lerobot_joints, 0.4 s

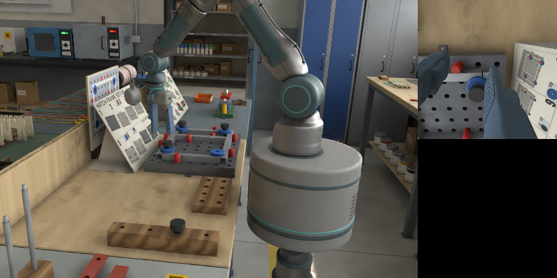R joints 0 32 108 0 40 90, 553 2 175, 1 -1 -100, 100 1 1, 51. Torso joints 254. Base. Camera -217 1200 598, 40 -86 -31, -90 -43 2
{"j1.pos": -0.4, "j2.pos": 31.6, "j3.pos": 108.2, "j4.pos": -0.5, "j5.pos": 39.7, "j6.pos": 90.5, "grip.pos": 57, "t1.pos": 253.8, "forward.pos": 0.0, "left.pos": 0.0, "turn_left.pos": 0.0}

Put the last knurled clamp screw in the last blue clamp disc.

{"j1.pos": -14.0, "j2.pos": 29.2, "j3.pos": 112.6, "j4.pos": 0.1, "j5.pos": 38.1, "j6.pos": 68.6, "grip.pos": 57, "t1.pos": 253.8, "forward.pos": 0.0, "left.pos": 0.0, "turn_left.pos": 0.0}
